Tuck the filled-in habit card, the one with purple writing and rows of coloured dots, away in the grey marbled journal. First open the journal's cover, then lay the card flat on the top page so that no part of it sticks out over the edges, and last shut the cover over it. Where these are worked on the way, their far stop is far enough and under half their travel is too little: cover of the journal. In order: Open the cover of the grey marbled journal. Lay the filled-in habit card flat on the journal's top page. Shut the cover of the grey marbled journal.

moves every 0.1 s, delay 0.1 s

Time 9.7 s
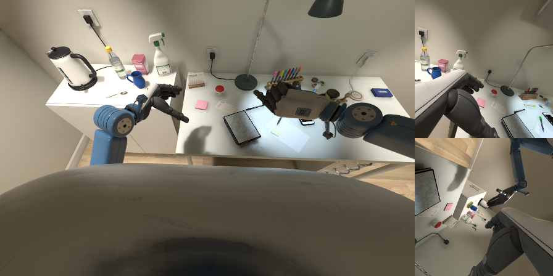C561 R570615370488519597401509486097t521484675i522643678m509562605r486557594l470555585e680570240 L473627364575562525527506404136t521515675i530352677m506351678r482350673l460353646e399662237

R494513510495511510500
R494514507495509508500
R493513506495507507500
R493513504495507506500
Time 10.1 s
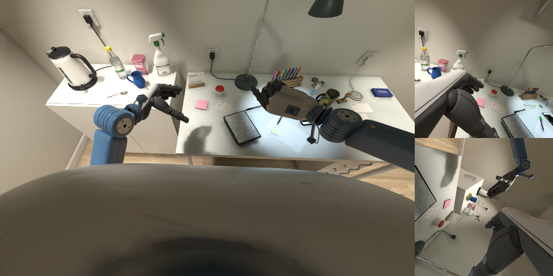C561 R568621374499526597400495501097t521484675i522643678m509562605r486557594l470555585e678582244 L473627364575562525527506404136t521515675i530352677m506351678r482350673l460353646e399662237

R492512503495506505500
R492510502495505504500
R493509501496504504500
R494508501497503503500
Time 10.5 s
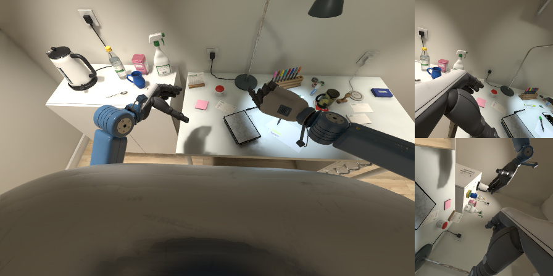C561 R566627376505533594401488510097t521484675i522643678m509562605r486557594l470555585e675589247 L473627364575562525527506404136t521515675i530352677m506351678r482350673l460353646e399662237

R495506500497502502500
R496504500498501501500
R497502499499501501500
hold
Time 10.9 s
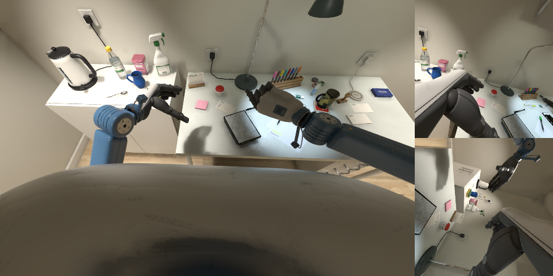C561 R564630376507536593402485513097t521484675i522643678m509562605r486557594l470555585e674591248 L473627364575562525527506404136t521515675i530352677m506351678r482350673l460353646e399662237

hold
hold
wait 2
R498498498
hold
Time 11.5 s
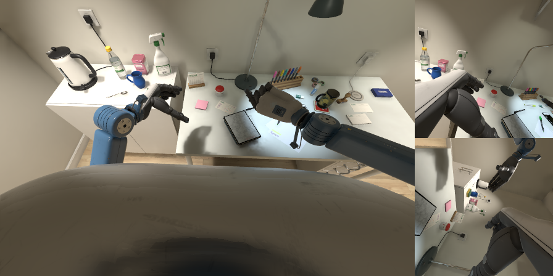C561 R564630376507536593402485513097t521484675i522643678m509562605r486557594l470555585e674592248 L473627364575562525527506404136t521515675i530352677m506351678r482350673l460353646e399662237

hold
hold
R497502499498500499500t500503501i500499500
R494506500495500498500t500506501i500496500
R493507502494500497500t500509501i500494499
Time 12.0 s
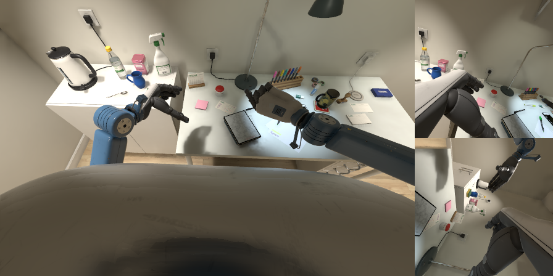C561 R564630376507538592402486514094t522486676i522639679m509562605r486557594l470555585e674591251 L473627364575562525527506404136t521515675i530352677m506351678r482350673l460353646e399662237

R492508502494499497500t500510501i500495499
R491510500493499497500t500510500i500495498
R490512499492500497500t500510500i500494499
R489512500491500497500t500510500i500492500
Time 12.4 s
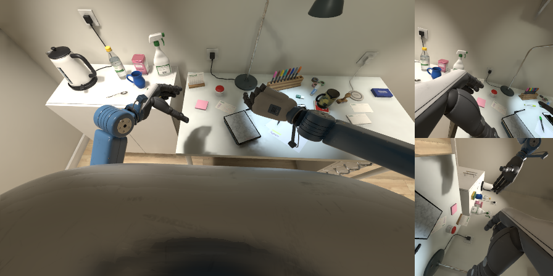C561 R561635376509546589401491514076t522499677i522631678m509562605r486557594l470555585e673590258 L473627364575562525527506404136t521515675i530352677m506351678r482350673l460353646e399662237

R488513500490499497500t499510500i499491500
R488513499490499497500t499511500i499490500
R488513498491500497500t500510500i500489500
R488512497491500497500t500510500i500489500
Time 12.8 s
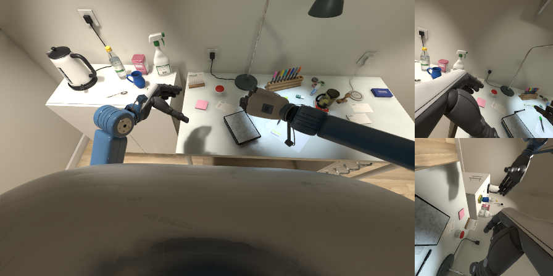C561 R556641376511556582401498514057t521512677i521619678m509562605r486557594l470555585e671591266 L473627363575562525527506404136t521515675i530352677m506351678r482350673l460353646e399662237

R488512497491500497500t500510500i500489500
R488513498490500496500t500510500i500489500
R488514499491500496500t500509500i500489500
R488513500491499497500t500510500i500495500
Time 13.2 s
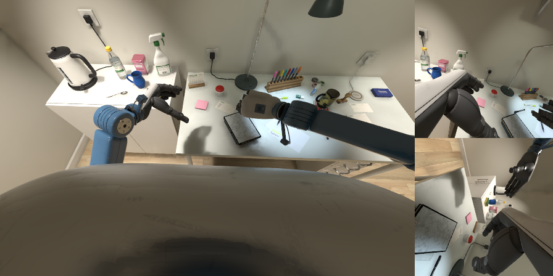C561 R552648376514565574401505515038t521525677i521605678m509562605r486557594l470555585e667594275 L473627363575562525527506404136t521515675i530352677m506351678r482350673l460353646e399662237

R489513500491499497500t500503500i500499500
R489513500491500497500t500502499i500494499m500500499r500500499l500501499
R488513499491500497500t500501500i500498500m500500501r499500500l500501500
R488513500490500497500t501500500i499500500m500500501r500500501
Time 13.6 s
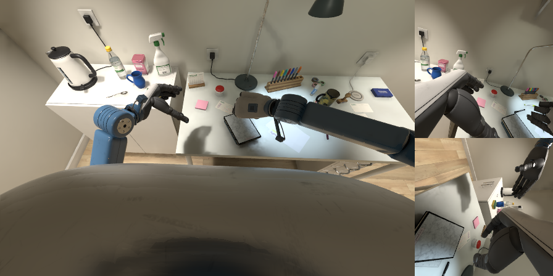C561 R548654375517573566401511513029t521530676i522599678m509562604r486557593l469556584e662596283 L473627363575562525527506404136t521515675i530352677m506351678r482350673l460353646e399662237

R489513500490500496500t501504500i500498500m500501500r500500499l501500499
R489513501491500496500t500501500i500499500m500501500r501500500l501500500
R489514500491500497500e484503523
R489514501492500497500t500504499i500495499m500500499r500500499l500500499e484503522
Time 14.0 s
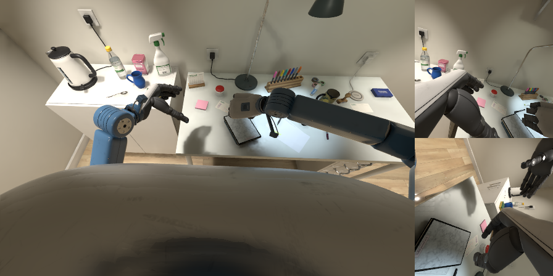C561 R544661375521580556402517511027t522533677i522599678m509562605r486557593l470556584e656598292 L473627363575562525527506404136t521515675i530352677m506351678r482350673l460353646e400662237

R489515500492500497500t500501500i500499500m500500501r499500500l500499500
R489516500492500497500t500502500i500498500m500500501
R490517500492500497500t499500500i499502500l500500501
R492519500494500498500
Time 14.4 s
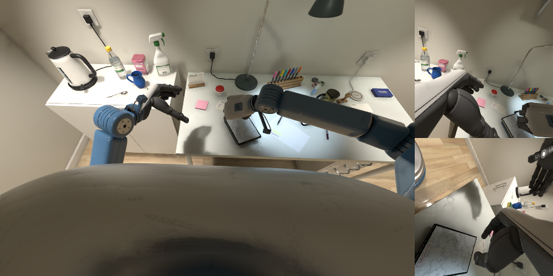C561 R539668375524585546403523509024t522534676i522598678m509562605r486557593l470555584e650600299 L473627363575562525527506404136t521515675i530352677m506351678r482350673l460353646e400662237

R495521500496500498500
R497522500497500499500
R497521499
R498519499499500500500
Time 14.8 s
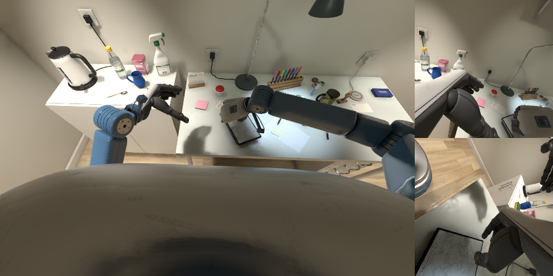C561 R538677375526587541404526507024t521535676i521599678m509562605r486557594l469556585e646604301 L473627363575562525527506404136t521515675i530352677m506351678r482350673l460353646e400662237

R499516498
R500512499
R500511499
hold
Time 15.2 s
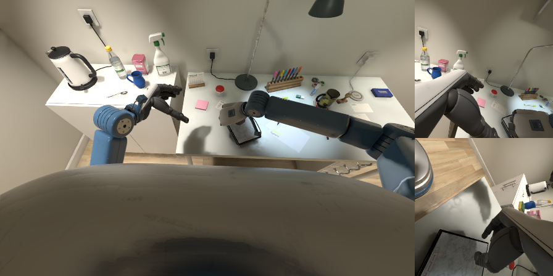C561 R537684375527588540404526507024t521535676i521599678m509562605r486557594l469556585e645606300 L473627363575561525527506404136t521515675i530352677m506351678r482350673l460353646e400662237

R499502499
hold
hold
hold
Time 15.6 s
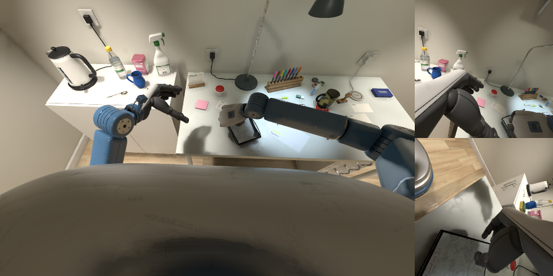C561 R537685375526588540404526507024t521535676i521599678m509562605r486557594l469556585e645607300 L473627363575561525527506404136t521515675i530352677m506351678r482350673l460353646e400662237

R501508496
R502517492
R503522491
R502518494
R501516496
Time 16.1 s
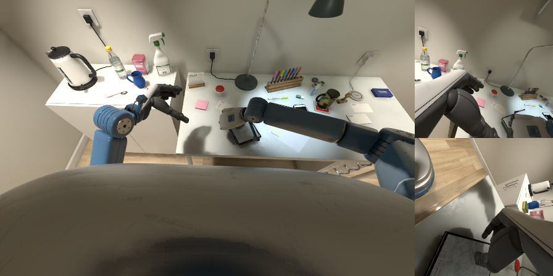C561 R538692373527588540404526507024t521535676i521599678m509562605r486557594l469556585e645610298 L473627363575561525527506404136t521515675i530352677m506351678r482350673l460353646e400662237

R499513498
R499507499
Rt502501500
R501504500t503502501
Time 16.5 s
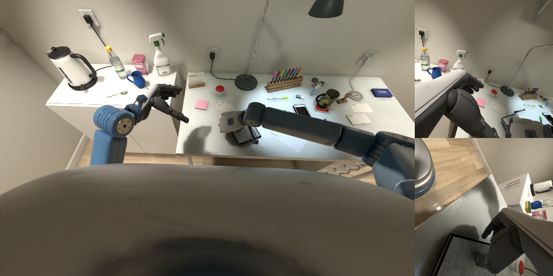C561 R538695372527587541404527507026t519533676i521599678m509562605r486557594l469556585e644611298 L473627363575561525527506404136t521515675i530352677m506351678r482350673l460353646e400662237

hold
Rt504503501
R502502499499499499500
R503498499499499495500t504503500
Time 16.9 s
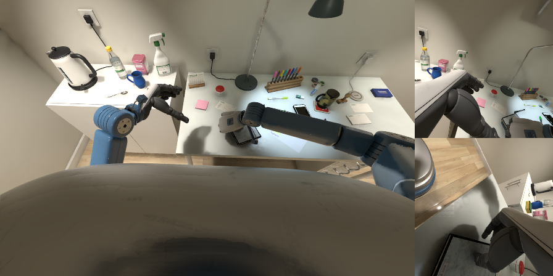C561 R538695373528587541404527507026t519533677i521599678m509562605r486557594l469556585e643611299 L473627364575561525527506404136t521515675i530352677m506351678r482350673l460353646e400662237

R505496499499500494500t504503500
R507496501500500496500
R506495502500500494500t500500499
R502495501499500487500t498498499e483496522
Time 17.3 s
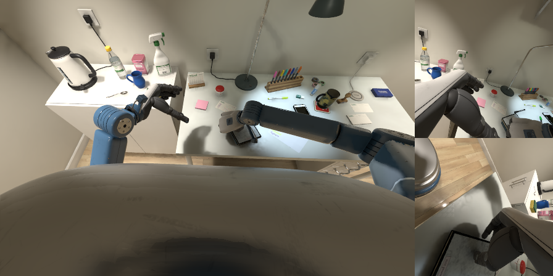C561 R540694372534585540406534506023t523536677i521599678m509562605r486557594l469556585e642610300 L473627363575561525527506404136t521515675i530352677m506351678r482350673l460353646e400662237

R496492501499500482500t498498500
R495489502499500480500
R496485502499501480500i500498500
R498481502499501481500
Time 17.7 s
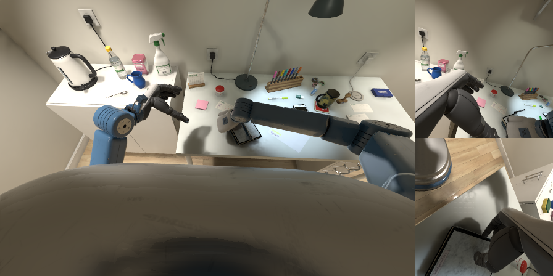C561 R541691373552576539417555505026t521534677i521600678m509562606r486557594l469556585e631609312 L473627363575561525527506404136t521515675i530352677m506351678r482350673l460353646e400662237

R501477502499501485500
R506473502499500490500
R512471503499500499500
R519470504500500508500
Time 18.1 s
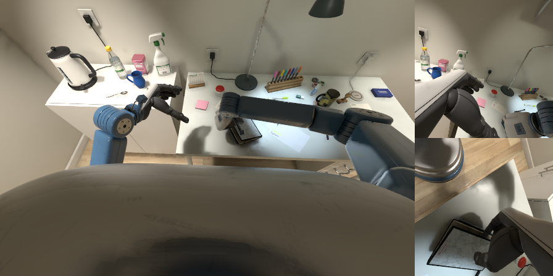C561 R542682374565566538428569505025t521534677i521599678m509562605r486557594l469556585e627605318 L473627363575561525527506404136t521515675i530352677m506351678r482350673l460353646e400662236

R524471505501501515500t500502500
R526472506501501519500t500505499i500496499m500500498r500500499l501500499
R528474507501500520500t500508499i501493499m500499495r500500496l501501496
R530475508501500520500t500507499i501493499
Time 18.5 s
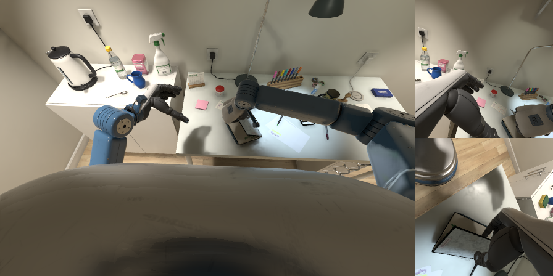C561 R550671377550577539415552506021t521537676i521597678m509562604r486557593l470556584e645598306 L473627363575561525527506404136t521515675i530352677m506351678r482350673l460353646e399662236

R533478510501500520500m500500495r500500496l501501496
R535481511501500521500t500504499i500496499m500500495r500500496l501501497
R538485512501500521500i500497500m500500496r500501496l501501497
R540489513502500520500i500497500m500500496r500501496l500501497
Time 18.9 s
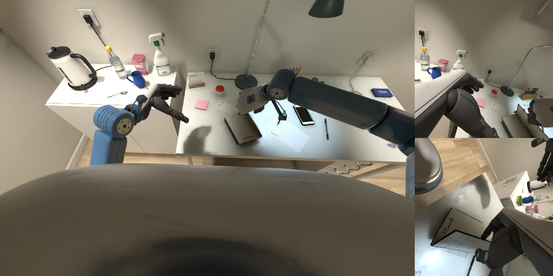C561 R562663381527588540404527506011t522544675i522590677m509562597r486557587l470557579e661590289 L473627363575561525527506404136t521515675i530352677m506351678r482350673l460353646e399662237

R541496514502501520500t500502500i500498500m500500496r500501496l500501497
R540506513501501520500t500497501i499503501m499500510r500499508l500498507
R539512513501500520500i499503501
R537516514502500519500t500501500i500498500m500501506r500500505l501499504
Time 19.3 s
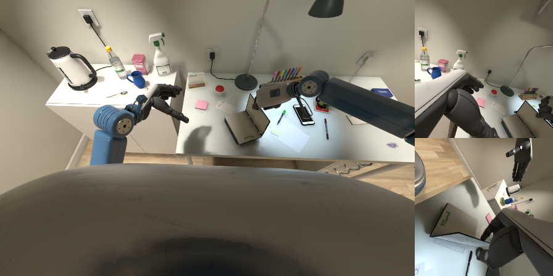C561 R577663387502591541400500506010t522544676i522591677m509561600r486557589l470556581e669587276 L473627363575561525527506404136t521515675i530352677m506351678r482350673l460353646e399662237

R536519514502501518500t500496501i500502500m500501503r500500502l500500502e500516485
R535524513502501518500i499503500r500500501e495524489
R533528512502500519500
R529531510502500520500t500496500i499504500
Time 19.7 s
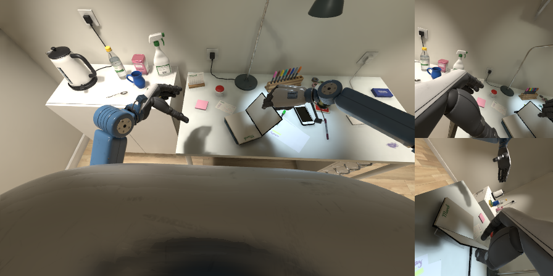C561 R590671392479588543404474506016t521540677i522593678m509562606r486557593l469556584e668595270 L473627363575562525527506404136t521515675i530352677m506351678r482350673l460353646e399662237

R524532509502501519500t500498500i500502500
R518532507502501516500t500495500i500505500
R513532505501501513500
R508530503501501510500e473537508
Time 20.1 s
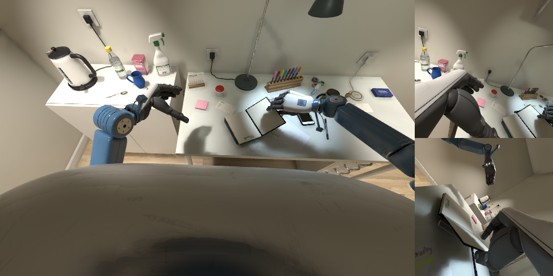C561 R599684396457578545414450505022t521536677i522597678m509562606r486557594l469556584e659612270 L472627363575562525527506404136t521515675i530352677m506351678r482350673l460353646e399662237

R505527501501501507500e473535507
R502523500500500504500e475529506
R501518501500500502500
R502511505
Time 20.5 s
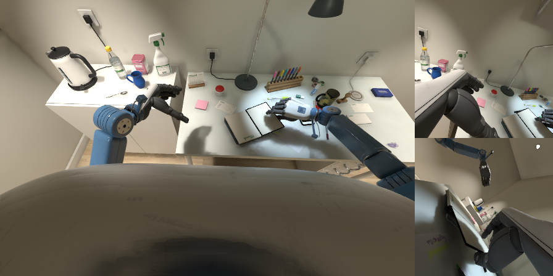C561 R601694396449573546419441505025t521534677i522599678m509562606r486557594l469556584e650623272 L472627363575562525527506404136t521515675i530352677m506351678r482350673l460353646e399662237

R505504510t500498500i499502500
R509496512
R508490512499500498500
R503478510499501492500t500497500i500504500
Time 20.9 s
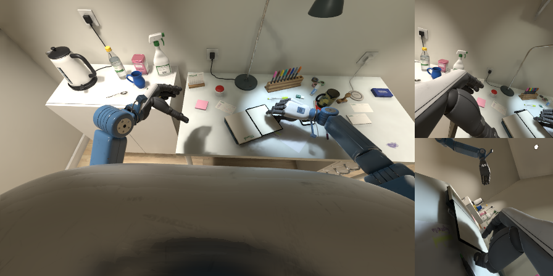C561 R604695400449573546420441505027t521532677i521600678m509562606r486557594l469556584e647623277 L473627363575562525527506404136t521515675i530352677m506351678r482350673l460353646e399662237

R495465508499501486500t500498500i500502500
R485456500499501482500t500495500i500505500e533463490
R479455493499500483500t500498500i500502500e532460491
R476464489500500486500t501496500i500504500
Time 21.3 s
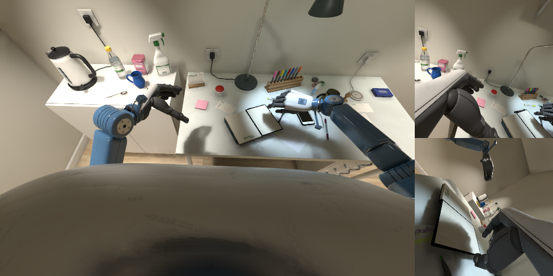C561 R601683403465582544410458507033t521529677i521604678m509562606r486557594l469556584e659610274 L472627363575561525527506404136t521515675i530352677m506351678r482350673l460353646e399662237

R477475489500500490500t501495500i500505500
R484487493500500495500
R493494497t500497500
hold
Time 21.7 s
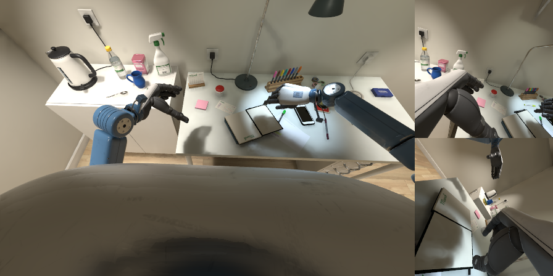C561 R595674401476586544405470507040t522524677i522610678m509562606r486557594l469556585e663603272 L473627363575561525527506404136t521515675i530352677m506351678r482350673l460353646e399662237

hold
hold
hold
hold
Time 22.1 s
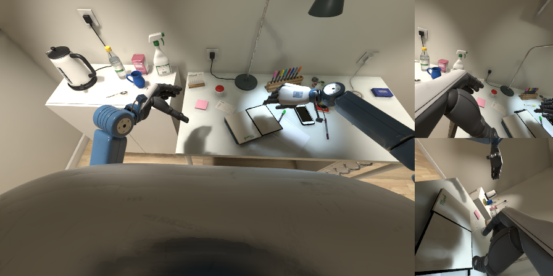C561 R595674400475586544405469507041t522523677i522610678m509562606r486557594l469556585e663603272 L473627363575562525527506404136t521515675i530352677m506351678r482350673l460353646e399662237

R499498500
R499498500
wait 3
Rt499495501i501507502m500500507
Rt499483502i504515503m499504531
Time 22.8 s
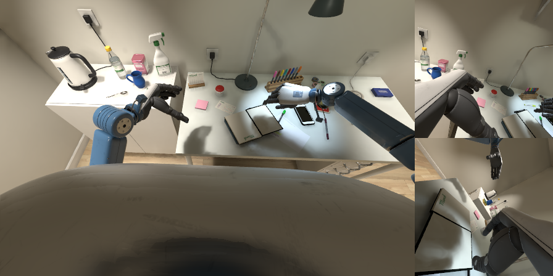C561 R595674400475586544405469507041t522523677i522610678m509562606r486557594l469556585e663603272 L473627363575562525527506404136t521515675i530352677m506351678r482350673l460353646e399662237

Rt500472501i508529501m498535561
Rt501473499i509526498m499571561
Rt501478496i508517497m502580535
Ri504509498
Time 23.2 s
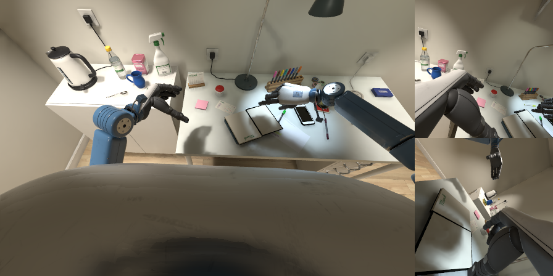C561 R595674400475586544405469507113t522492677i530640680m507613676r486557594l469556585e663603272 L473627363575562525527506404136t521515675i530352677m506351678r482350673l460353646e399662237

Rm501522499
Ri501506498
hold
R498498500t500508502i500495501m500498500
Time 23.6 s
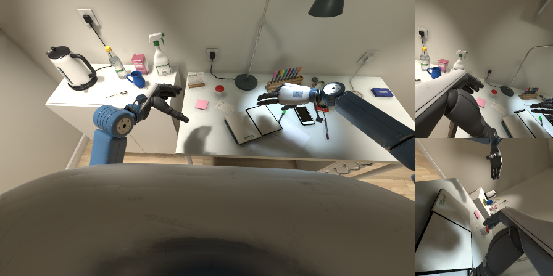C561 R595674400475586544405469507136t522484675i534649677m509649678r486557594l469556585e663603272 L473627363575562525527506404136t521515675i530352677m506351678r482350673l460353646e399662237

R487499504497502498500t500512502i500491501m500494500
R474501509494505497500t500513501i500489500m500491500
R460502515491507497500t499512500i500490500m500490500e487498530
R453502519489509496500t499510500i500490500m500490500
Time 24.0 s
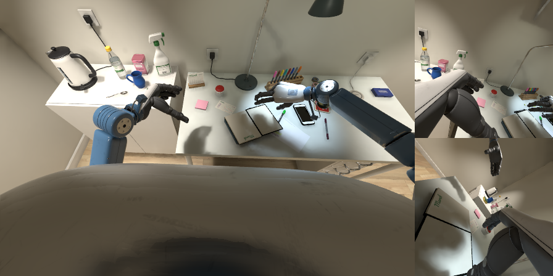C561 R587676404479590539405472515117t522499677i533635678m508640678r486557594l469556585e660603279 L472627363575562525527506404136t521515675i530352677m506351678r482350673l460353646e399662237

R449501521488510495500t499506500i500494500m500490500
R448502521488510495500t500506500i500495500m500489500
R448502521489510496500i500495500m501495500
R448502521489510496500m501495500e468496547
